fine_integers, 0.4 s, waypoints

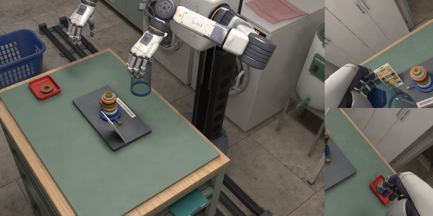R 549 -124 1115, 0 0 -100, 94 34 0, 66, tips 15 6 124, 21 87 125, 4 88 126, -12 88 122, -28 90 109. L 513 233 1181, 0 0 -100, -98 -18 0, 66, tips 15 -6 125, 22 -88 125, 4 -87 125, -13 -82 122, -28 -84 109. Base. Camera 1100 1122 2024, -44 -57 -70, -81 59 3
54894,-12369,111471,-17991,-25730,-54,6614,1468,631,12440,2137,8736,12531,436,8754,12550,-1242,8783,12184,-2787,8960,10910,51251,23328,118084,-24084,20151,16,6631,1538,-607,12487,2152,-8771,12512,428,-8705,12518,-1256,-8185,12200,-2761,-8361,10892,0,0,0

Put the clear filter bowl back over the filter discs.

54873,-12373,111477,-17985,-25726,-74,6597,1476,606,12444,2133,8778,12527,439,8762,12548,-1239,8738,12183,-2716,8918,10870,58711,17147,117740,-27959,14370,-81,5186,1603,-2408,12390,2092,-7579,12504,412,-8038,12469,-1258,-8168,12198,-2761,-8365,10890,2,6,1
